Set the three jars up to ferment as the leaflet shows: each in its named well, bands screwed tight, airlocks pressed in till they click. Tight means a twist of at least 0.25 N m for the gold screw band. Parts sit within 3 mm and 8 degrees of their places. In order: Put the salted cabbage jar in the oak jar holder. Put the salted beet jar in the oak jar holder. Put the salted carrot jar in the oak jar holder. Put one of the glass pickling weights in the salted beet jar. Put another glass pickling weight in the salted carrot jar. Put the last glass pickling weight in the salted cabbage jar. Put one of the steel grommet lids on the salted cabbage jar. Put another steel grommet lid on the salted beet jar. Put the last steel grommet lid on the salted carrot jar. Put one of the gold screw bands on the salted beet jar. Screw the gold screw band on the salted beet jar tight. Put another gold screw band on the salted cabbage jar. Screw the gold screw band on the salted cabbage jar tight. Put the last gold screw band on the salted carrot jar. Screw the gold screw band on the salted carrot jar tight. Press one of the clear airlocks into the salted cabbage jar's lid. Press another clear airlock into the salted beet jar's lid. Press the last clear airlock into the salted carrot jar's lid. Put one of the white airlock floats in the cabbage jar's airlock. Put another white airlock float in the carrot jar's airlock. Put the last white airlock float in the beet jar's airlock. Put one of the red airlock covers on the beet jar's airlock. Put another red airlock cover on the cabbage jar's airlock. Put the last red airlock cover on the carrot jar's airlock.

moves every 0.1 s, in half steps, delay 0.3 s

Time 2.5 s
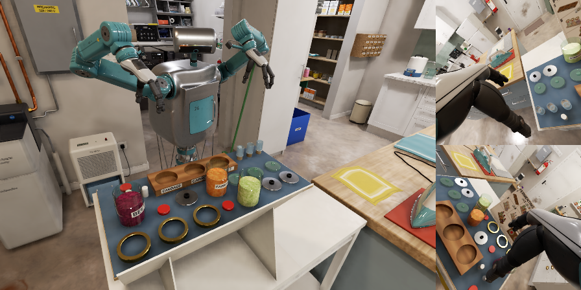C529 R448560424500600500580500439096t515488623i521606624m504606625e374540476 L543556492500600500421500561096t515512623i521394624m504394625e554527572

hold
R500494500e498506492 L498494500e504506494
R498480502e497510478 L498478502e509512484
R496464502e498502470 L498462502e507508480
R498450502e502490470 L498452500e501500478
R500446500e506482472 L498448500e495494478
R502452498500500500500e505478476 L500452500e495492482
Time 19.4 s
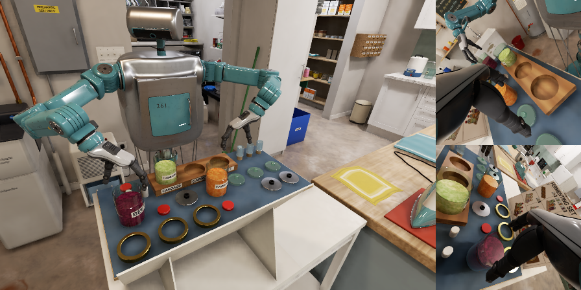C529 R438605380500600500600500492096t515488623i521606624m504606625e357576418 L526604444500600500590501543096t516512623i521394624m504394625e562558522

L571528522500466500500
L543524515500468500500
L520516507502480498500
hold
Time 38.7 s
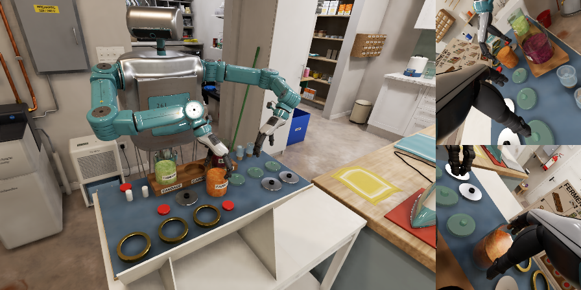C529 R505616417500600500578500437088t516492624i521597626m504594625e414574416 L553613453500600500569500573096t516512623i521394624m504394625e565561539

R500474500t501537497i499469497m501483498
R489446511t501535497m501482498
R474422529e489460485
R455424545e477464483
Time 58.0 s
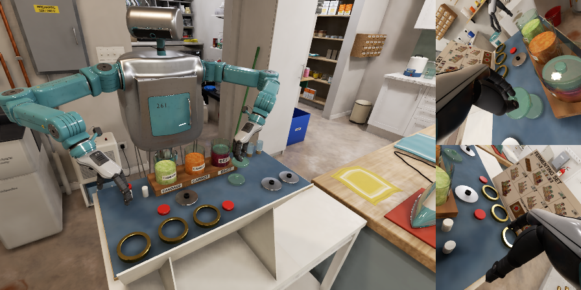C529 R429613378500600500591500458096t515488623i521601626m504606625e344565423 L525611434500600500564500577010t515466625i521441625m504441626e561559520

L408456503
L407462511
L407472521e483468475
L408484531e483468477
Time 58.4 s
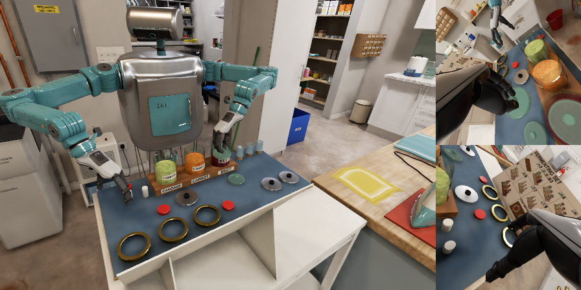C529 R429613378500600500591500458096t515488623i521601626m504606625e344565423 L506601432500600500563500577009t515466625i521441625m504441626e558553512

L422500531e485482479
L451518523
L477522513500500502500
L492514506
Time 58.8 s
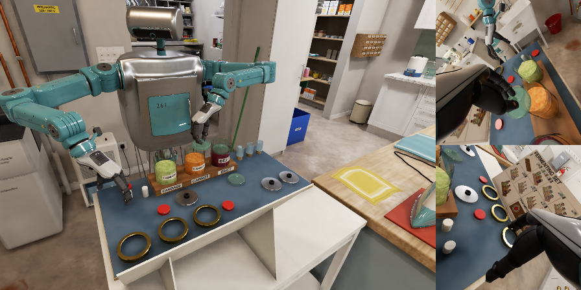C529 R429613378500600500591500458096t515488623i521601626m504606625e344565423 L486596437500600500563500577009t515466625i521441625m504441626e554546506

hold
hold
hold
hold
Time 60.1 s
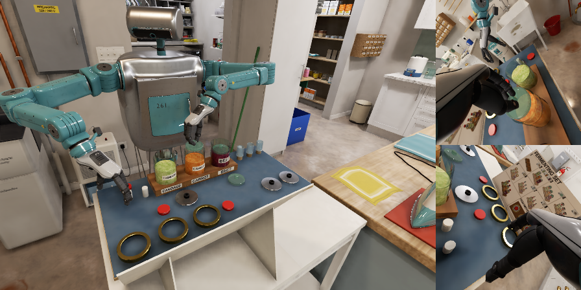C529 R429613378500600500591500458096t515488623i521601626m504606625e344565423 L482599439500600500563500577009t515466625i521441625m504441626e553547504

L500536500
L500536502
L500530502
L500522500
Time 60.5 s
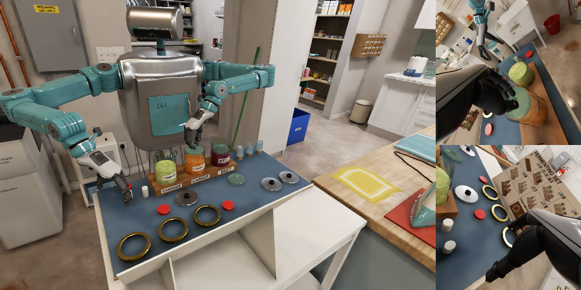C529 R429613378500600500591500458096t515488623i521601626m504606625e344565423 L482606439500600500563500577009t515466625i521441625m504441626e553551504

L500512500t500486495m501507497
hold
hold
Lt500490497i499506498m500505498
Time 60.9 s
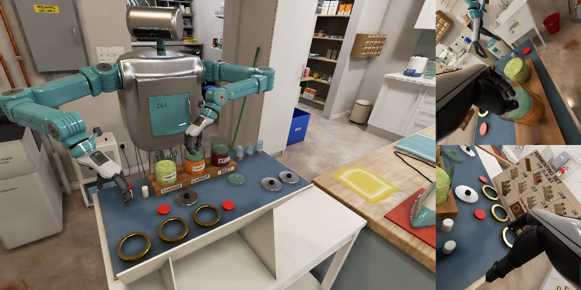C529 R429613378500600500591500458096t515488623i521601626m504606625e344565423 L482611440499600500563500577009t515466625i521441625m504441626e553554504

Lt500496499i500502499m500502499
L500496500t500501500i500499500m500499500
L500494500t500501500i500499500
L500486500t500502500i500498500m500498500
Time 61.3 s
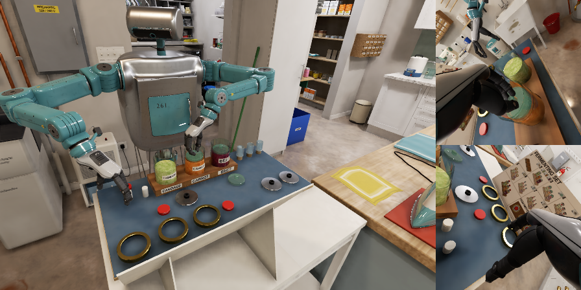C529 R429613378500600500591500458096t515488623i521601626m504606625e344565423 L482611440500600500563500577010t515466625i521441625m504441626e553554504

L500476500t500502500i500498500m500498500
L500464500t500502500m500497500
L506458498500498500500
L538464494500496500500m500499499e511476521
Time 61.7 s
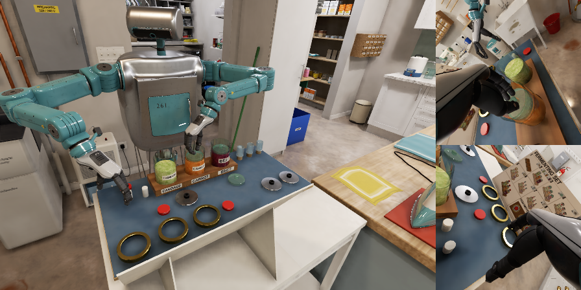C529 R429613378500600500591500458096t515488623i521601626m504606625e344565423 L482609440500600500563500577014t515468625i521439625m504439626e553553504

L571478490500496500500
L591498489500496500500
L593520487500496500500
L591534487500496500500
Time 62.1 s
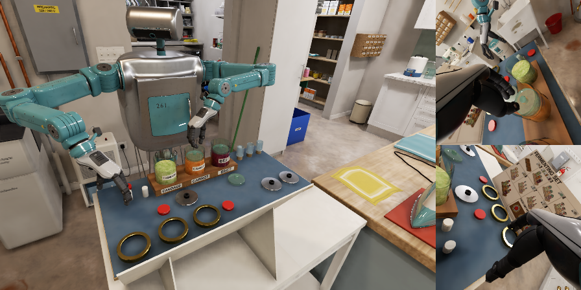C529 R429613378500600500591500458096t515488623i521601626m504606625e344565423 L487601439500600500562500579017t515470625i521438625m504437625e554549506

L587542487
L583552489500498498500
L577562490500496498500
L565572492500496500500e503530512
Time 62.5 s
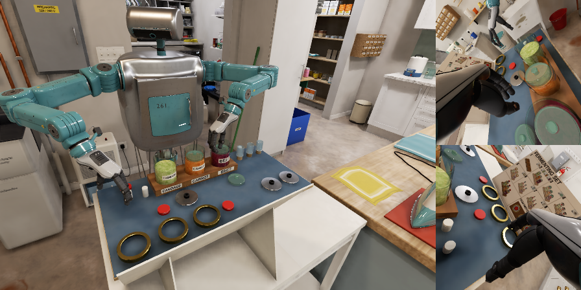C529 R429613378500600500591500458096t515488623i521601626m504606625e344565423 L506606436499600500560501580017t515470625i521438625m504437625e559553515

L552576493500496500500
L532566496
L514550499
L502526498
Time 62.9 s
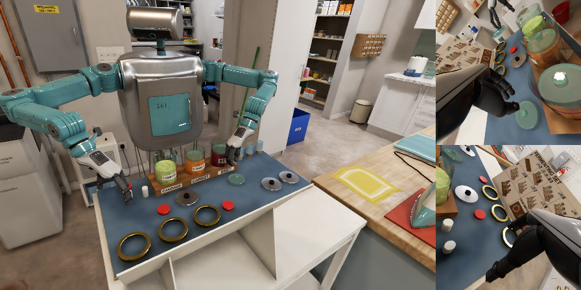C529 R429613378500600500591500458096t515488623i521601626m504606625e344565423 L522619434499600500558500581017t515470625i521438625m504437625e561560519

L500508498
hold
hold
L500506502t500502499i500497500m500498500
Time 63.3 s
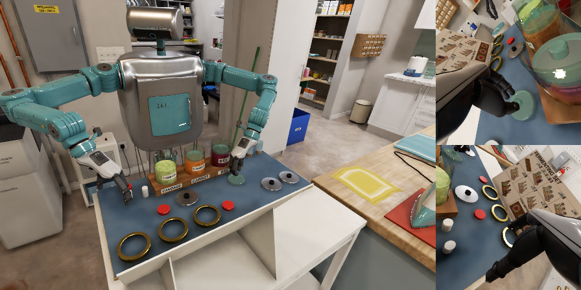C529 R429613378500600500591500458096t515488623i521601626m504606625e344565423 L525628433500600500557500582017t515470625i521438625m504437625e560565519

L498512502t500507499i500492500m500493500
L498524502t500506500i500493500
L500528500
L500520500
hold
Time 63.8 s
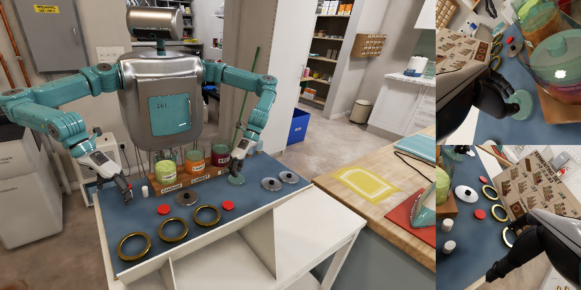C529 R429613378500600500591500458096t515488623i521601626m504606625e344565423 L524630433500600500557500582025t515473624i521433625m504433625e560566519

hold
L500500500
hold
Lt500493500i500504500m500505500
hold
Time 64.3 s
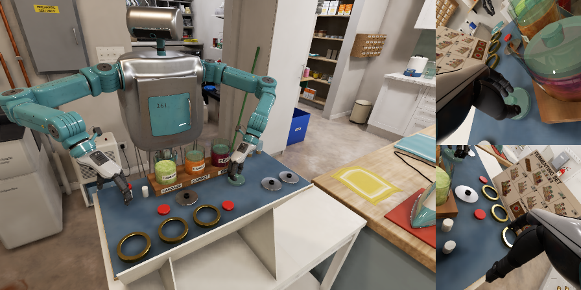C529 R429613378500600500591500458096t515488623i521601626m504606625e344565423 L524633433500600500557500582031t515476625i521430625m504430625e560568518

Lt500494500i500504500m500505500
Lt500495500i500504500m500505500
Lt500495500i500504500m500505500
Lt500495500i500504500m500505500
Lt500499500i500504500m500505500
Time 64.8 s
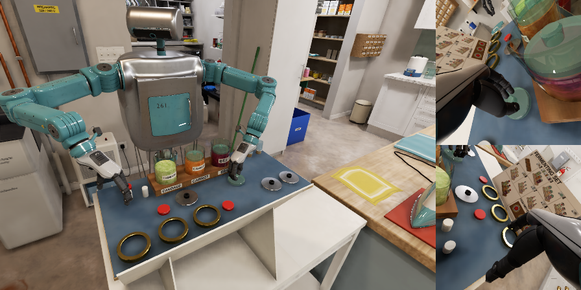C529 R429613378500600500591500458096t515488623i521601626m504606625e344565423 L524633433500600500557500582020t515469625i521434625m504435625e560568518

Lt500500499i500504500m500500499
Li500504500m500500499
Li500505500
Lt500494499i499502499m500503500
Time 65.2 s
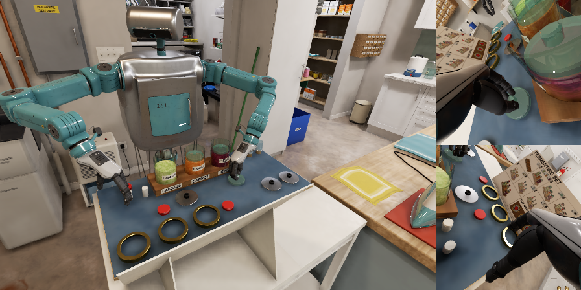C529 R429613378500600500591500458096t515488623i521601626m504606625e344565423 L524633433500600500557500582013t515467625i521440625m504440626e560568518

Lt501489497i499504498m500504499
L498492498t501492498i499502498m500503499
L496476494500498500500t501492498i500503499
L481456483t501492498i500505499m500503499
L460440466t500491498e488466461
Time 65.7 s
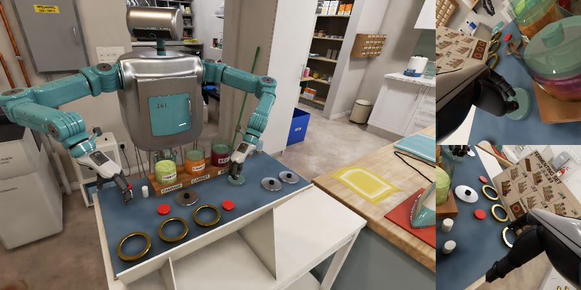C529 R429613378500600500591500458096t515488623i521601626m504606625e344565423 L524633433500600500557500582011t515467624i521441625m504440625e560568518

L441432454t500490497i500507497m500504498
L431434452500498500500t501489497m501505498
L424438458t501488496i499508497
L420440461i499507498
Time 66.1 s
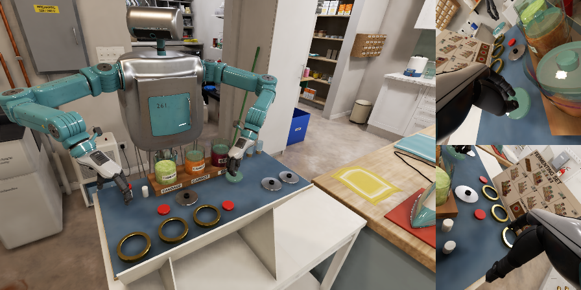C529 R429613378500600500591500458096t515488623i521601626m504606625e344565423 L519623428500600500557500582010t515465624i521441626m504440625e557561512

L414444469m500505498e463464446
L411448475e461460450
L409452483500498500500
L404454490
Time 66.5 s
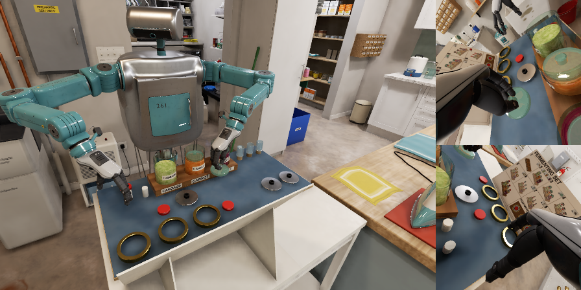C529 R429613378500600500591500458096t515488623i521601626m504606625e344565423 L504612421500600500556500583010t515465624i521441625m504440625e552557503

L402456498
L401462506
L401472516
L400484526498498500500e454468469
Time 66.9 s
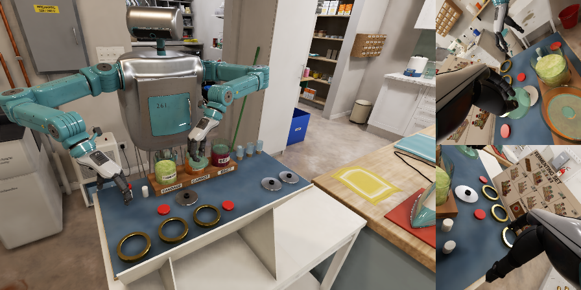C529 R429613378500600500591500458096t515488623i521601626m504606625e344565423 L482600417500600500555500583009t515465624i521441625m504440625e541547491

L416502527
L447520521
L475522513
L492512506
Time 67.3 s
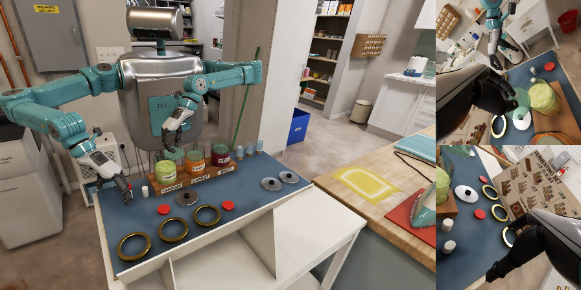C529 R429613378500600500591500458096t515488623i521601626m504606625e344565423 L464596420500600500555500584009t515465624i521441625m504440625e534543486

hold
hold
L500506502
L500514504m501506497
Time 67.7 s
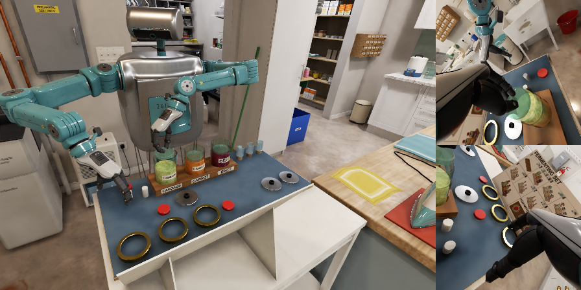C529 R429613378500600500591500458096t515488623i521601626m504606625e344565423 L456599423500600499554500584009t515465624i521441625m504440625e530543483

L500524504
L500532502
L500536500
L498534500
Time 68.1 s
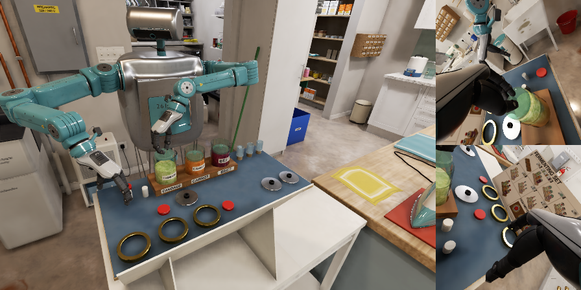C529 R429613378500600500591500458096t515488623i521601626m504606625e344565423 L456602424500600499554500584009t515465624i521441625m504440625e531545483

L500530500500498500500
L500524500
L500512500
hold
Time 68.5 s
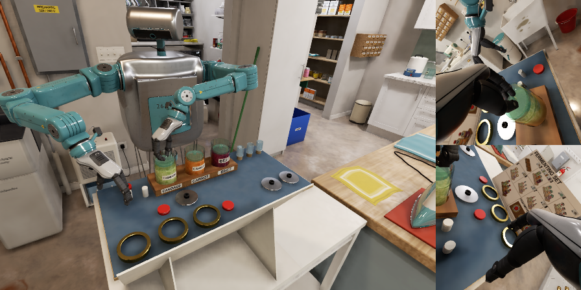C529 R429613378500600500591500458096t515488623i521601626m504606625e344565423 L456609424500600500554500584010t515465624i521441625m504440625e531548482

hold
Lt500494499i500503499m500503499
L500498500t500501500i500501500m500501500
L500496500i500499500m500499500
L500494500t500501500i500498500m500498500
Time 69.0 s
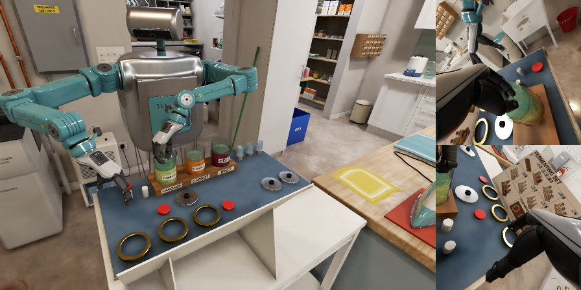C529 R429613378500600500591500458096t515488623i521601626m504606625e344565423 L456611424500600500554500584010t515465624i521441625m504440625e531550482

L500486500t500501500i500498500m500498500
L500476500500502500500
L504462498502506500500i500498500e502476504
L513454491502512500500e504474506
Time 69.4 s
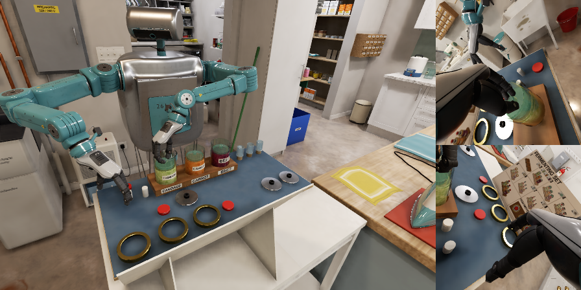C529 R429613378500600500591500458096t515488623i521601626m504606625e344565423 L456610424500600499554500584014t515468625i521440625m504438625e531549482

L536458468500522500500t500501500e512492509
L561474447500530500500e514518507
L574506436500532500500e506538500
L574534438500528500500
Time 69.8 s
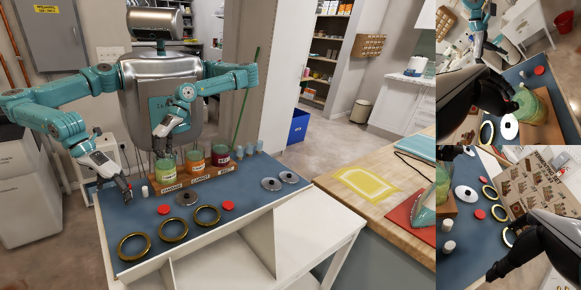C529 R429613378500600500591500458096t515488623i521601626m504606625e344565423 L457603423500600500558500582015t515468625i521438625m504437625e531546483

L559564451500524500500
L542584462498522500500
L528598474498518498500
L519600485498514498500
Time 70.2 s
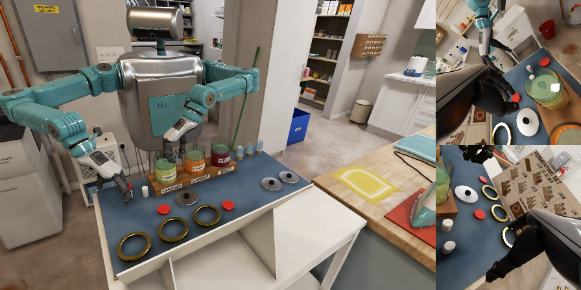C529 R429613378500600500591500458096t515488623i521601626m504606625e344565423 L472605409499600501575500566016t515469625i521438625m504437625e531556483

L508582494498510498500
L502556498498506500500
L500528498
hold
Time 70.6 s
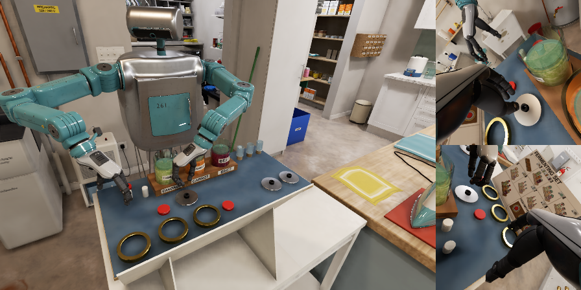C529 R429613378500600500591500458096t515488623i521601626m504606625e344565423 L478622405500600500582500557016t515469625i521438625m504437625e527567481

L500500500500500498500
hold
L500500500
L500502500t500505500i500495500m500495500e500494498
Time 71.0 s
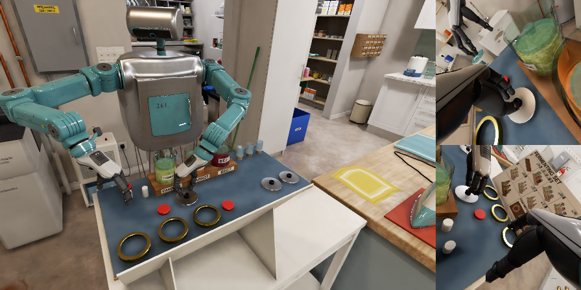C529 R429613378500600500591500458096t515488623i521601626m504606625e344565423 L478630404500600500583501555016t515469625i521438625m504437625e525572481

L500508500t500508500i500492500m500492500
L500514500
L498518500
L500516500
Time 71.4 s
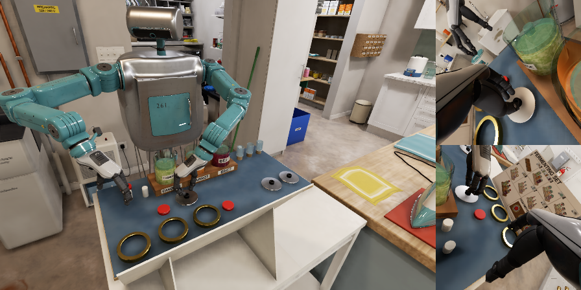C529 R429613378500600500591500458096t515488623i521601626m504606625e344565423 L478630405500600500583500555018t515470625i521437625m504437625e525572481

L500514500
L500510500
hold
hold
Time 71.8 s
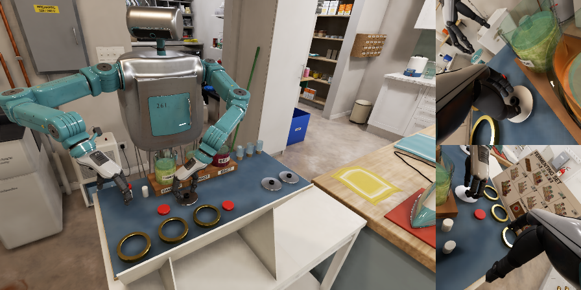C529 R429613378500600500591500458096t515488623i521601626m504606625e344565423 L478634404500600500583500555032t515477625i521430625m504430625e524573481

L500500500
hold
Lt500495500i500502500m500503500
Lt500493500i500505500m500505500
Lm500505500
Lt500494500i500505500m500505500
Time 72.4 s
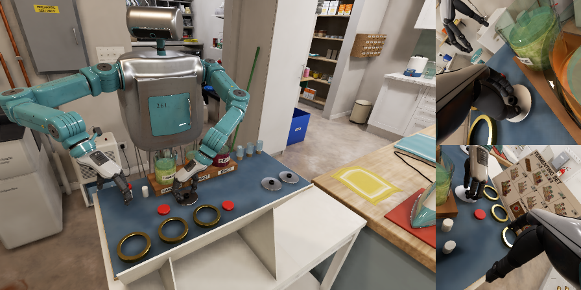C529 R429613378500600500591500458096t515488623i521601626m504606625e344565423 L478635404500600500583500555032t515477625i522430625m504430625e524574481

Lt500495500i500505500m500505500
Lt500495500i500505500m500505500
Lt500500499i500505500m500505500
Lt500501500i500505500m500501500
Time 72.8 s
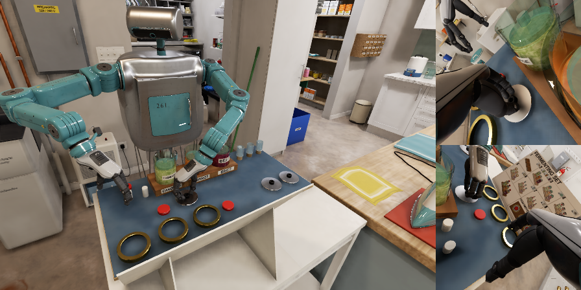C529 R429613378500600500591500458096t515488623i521601626m504606625e344565423 L478635404500600500583500555019t515469625i521435625m504436625e524574481

Lt500495499i499502499m500502499
Lt501487497i499503498m500502498
Lt502482495i499506497m500504498
Lt501487496i500506498
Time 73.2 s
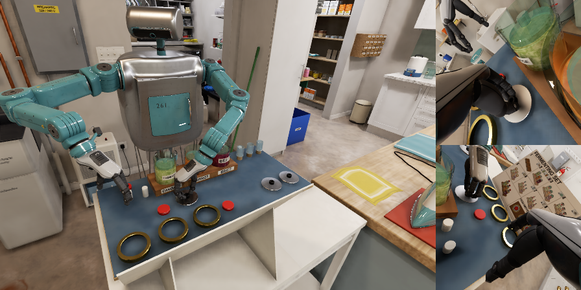C529 R429613378500600500591500458096t515488623i521601626m504606625e344565423 L478635404500600500583500555014t515469625i522441626m504439626e524574481

L500498500t501490497
L500482500
L500460500
L498428502
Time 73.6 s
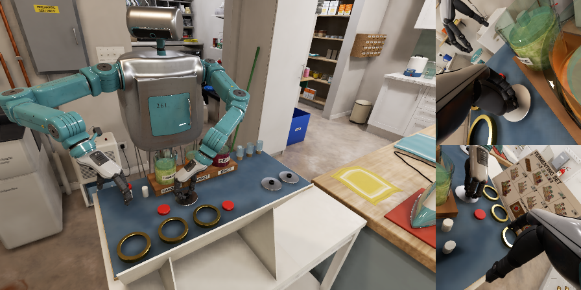C529 R429613378500600500591500458096t515488623i521601626m504606625e344565423 L478635404500600500583500555011t515465624i521439625m504438625e524574481

L494402504e520444499
L492390508e518434499
L485390513500502500500e514436501
L477392521e510440501
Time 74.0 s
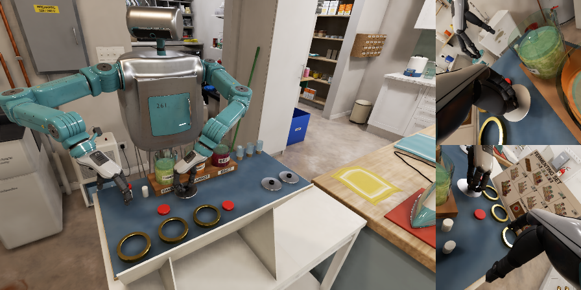C529 R429613378500600500591500458096t515488623i521601626m504606625e344565423 L478624405500600500583500555011t515465624i521440625m504438625e526570481

L468400528502502502500e510442507
L452416541
L437440554500502500500t500488496i499507498m500506498
L430488560500502500500t500489496m500505498
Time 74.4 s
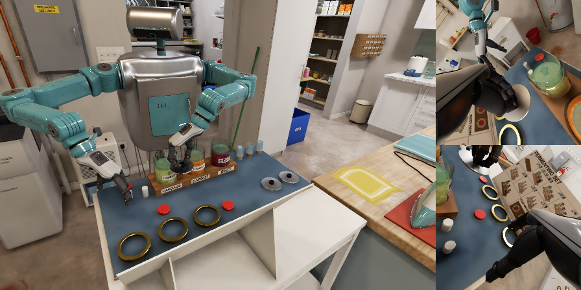C529 R429613378500600500591500458096t515488623i521601626m504606625e344565423 L474601408500600499584500554011t515465624i521440625m504438625e529556481

L435530556502502500500t500488496i499508498m500506498
L456548537t501486495i500509497
L479546519500502502500t501485495e500516498
L494530508t501488496i500507497
